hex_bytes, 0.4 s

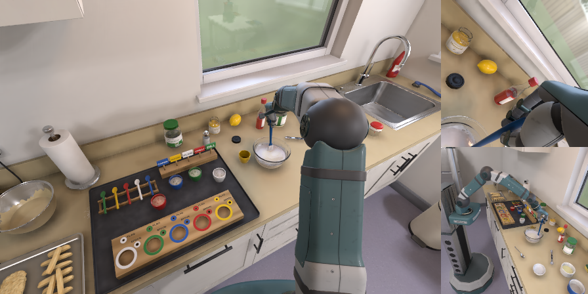R 224 567 725, 17 98 5, -14 -3 99, 0, tips 15 35 124, 24 52 126, 6 48 125. Base. Head -2 44. Camera 752, 0 70 71, 100 0 0

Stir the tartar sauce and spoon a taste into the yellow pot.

800800800800800800FFF800800800800800800800800800800800800800800
